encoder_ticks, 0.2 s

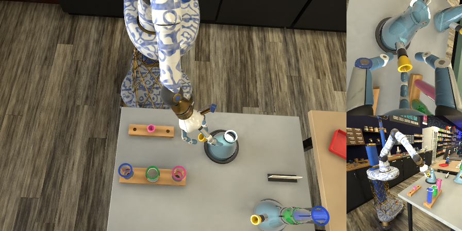R joints -4 36 -1 105 68 30 -35, 609 149 129, 37 48 -80, 90 -39 18, 55, tips 0 -35 146, 30 17 146, -31 18 146. Torso joints 530. Camera 876 -33 1082, -35 7 -93, 9 100 5
2002,2460,2041,3247,2822,2385,1653,55,0,-35,146,30,17,146,-31,18,146,530

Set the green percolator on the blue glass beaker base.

2010,2433,2018,3251,2790,2408,1679,73,0,-45,146,39,22,146,-39,23,146,530
